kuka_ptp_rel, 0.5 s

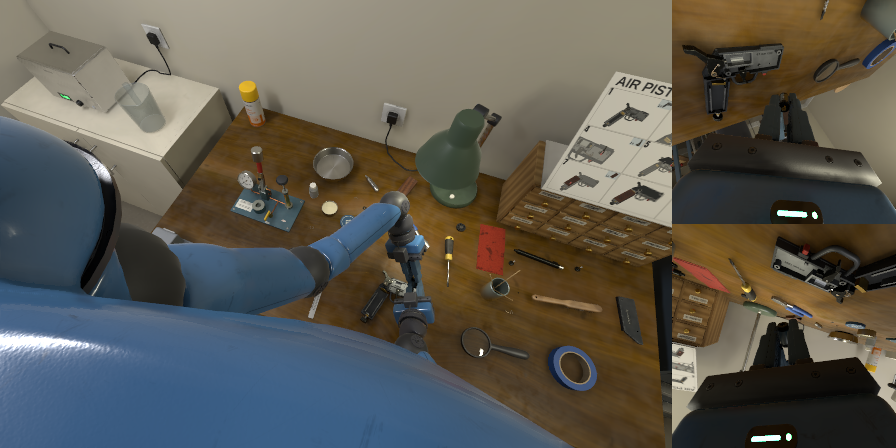R joints -40 -24 91 -66 -34 53, 397 -98 100, 85 5 -53, -31 85 -42, 16. L joints -23 23 53 40 -90 -167, 417 -83 118, -43 -51 -74, 5 -83 55, 15. Torso joints 816. Base. Head 22 63. Camera 89 23 962, 42 17 -89, 37 -93 0

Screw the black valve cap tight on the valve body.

R: PTP_REL {A1 -0.05, A2 0.01, A3 0.00, A4 -0.01, A5 -0.05, A6 0.02}
R: GRIP(0.0)
L: PTP_REL {A1 0.61, A2 -0.26, A3 1.40, A4 -0.14, A5 -1.25, A6 0.27}
L: GRIP(28.5)
